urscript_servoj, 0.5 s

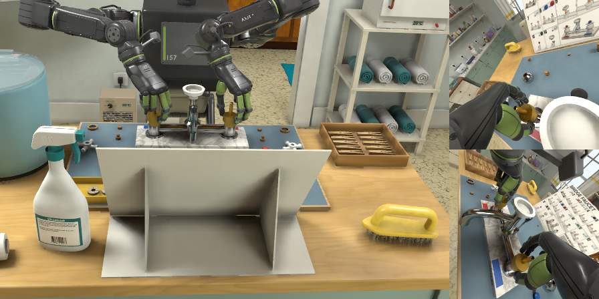R joints 116 43 -104 106 -82 53 -161, 492 -96 99, 1 0 -100, 71 70 1, 40, tips 15 19 124, 23 74 126, 6 74 126, -10 40 66, -22 39 59. L joints 127 19 -116 101 89 -91 119, 493 107 99, 0 -1 -100, -71 -70 0, 40, tips 15 -19 124, 24 -74 126, 7 -74 126, -10 -40 66, -21 -40 59. Torso joints 281. Base. Camera 1774 -72 744, -86 11 -50, 9 99 7
servoj([2.0323, 0.7575, -1.8216, 1.8444, -1.4391, 0.9279, -2.8056]) # right
rq_move(149) # right
set_thumb([0.015, 0.019, 0.124]) # right
set_index([0.023, 0.074, 0.126]) # right
set_middle([0.006, 0.074, 0.126]) # right
set_ring([-0.010, 0.040, 0.066]) # right
set_little([-0.022, 0.039, 0.059]) # right
servoj([2.2134, 0.3380, -2.0161, 1.7711, 1.5595, -1.5802, 2.0735]) # left
rq_move(149) # left
set_thumb([0.015, -0.019, 0.124]) # left
set_index([0.024, -0.074, 0.126]) # left
set_middle([0.007, -0.074, 0.126]) # left
set_ring([-0.010, -0.040, 0.066]) # left
set_little([-0.021, -0.040, 0.059]) # left
set_torso([0.281])
set_base([0.000, 0.000, 0.0000])

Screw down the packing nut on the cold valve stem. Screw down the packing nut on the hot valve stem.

servoj([2.0315, 0.7526, -1.8172, 1.8411, -1.4336, 0.9380, -2.8101]) # right
rq_move(208) # right
set_thumb([0.016, 0.041, 0.120]) # right
set_index([0.023, 0.061, 0.123]) # right
set_middle([0.005, 0.061, 0.122]) # right
set_ring([-0.010, 0.041, 0.064]) # right
set_little([-0.021, 0.039, 0.057]) # right
servoj([2.2098, 0.3403, -2.0117, 1.7739, 1.5571, -1.5872, 2.0791]) # left
rq_move(208) # left
set_thumb([0.017, -0.040, 0.120]) # left
set_index([0.023, -0.061, 0.123]) # left
set_middle([0.006, -0.061, 0.122]) # left
set_ring([-0.010, -0.040, 0.064]) # left
set_little([-0.021, -0.039, 0.058]) # left
